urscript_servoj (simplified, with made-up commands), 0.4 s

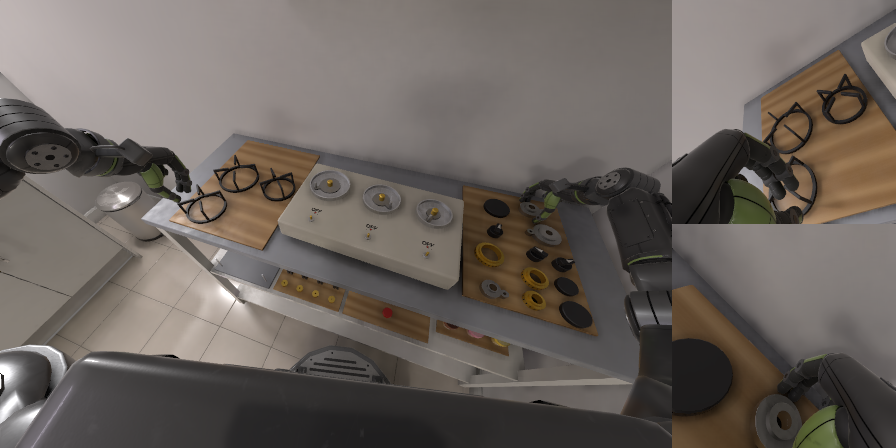R joints 49 50 -29 48 64 -56 -18, 597 -538 22, 1 1 -100, 100 -3 1, 67, tips 15 6 124, 24 88 125, 7 87 125, -10 40 66, -22 39 60. L joints 72 93 -62 126 75 -67 37, 401 380 195, 0 0 -100, -100 -1 0, 13, tips 15 -33 124, 24 -61 125, 6 -61 125, -10 -40 66, -21 -39 59. Torso joints 433. Base. Camera 95 8 543, 59 6 -80, 10 -99 0
right: servoj([0.8626, 0.8720, -0.4998, 0.8453, 1.1250, -0.9858, -0.3067])
right: rq_move(77)
right: set_thumb([0.015, 0.006, 0.124])
right: set_index([0.024, 0.088, 0.125])
right: set_middle([0.007, 0.087, 0.125])
right: set_ring([-0.010, 0.040, 0.066])
right: set_little([-0.022, 0.039, 0.060])
left: servoj([1.2543, 1.6303, -1.0785, 2.2017, 1.3136, -1.1676, 0.6421])
left: rq_move(222)
left: set_thumb([0.015, -0.033, 0.124])
left: set_index([0.024, -0.061, 0.125])
left: set_middle([0.006, -0.061, 0.125])
left: set_ring([-0.010, -0.040, 0.066])
left: set_little([-0.021, -0.039, 0.059])
set_torso([0.433])
set_base([0.000, 0.000, 0.0000])

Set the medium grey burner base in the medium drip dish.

right: servoj([0.8645, 0.8668, -0.5006, 0.8345, 1.1242, -0.9823, -0.3132])
right: rq_move(125)
right: set_thumb([0.016, 0.019, 0.124])
right: set_index([0.023, 0.078, 0.125])
right: set_middle([0.006, 0.079, 0.125])
right: set_ring([-0.010, 0.040, 0.065])
right: set_little([-0.021, 0.039, 0.058])
left: servoj([1.2542, 1.6271, -1.0783, 2.1997, 1.3127, -1.1692, 0.6424])
left: set_thumb([0.015, -0.034, 0.124])
left: set_ring([-0.010, -0.040, 0.065])
left: set_little([-0.021, -0.039, 0.060])
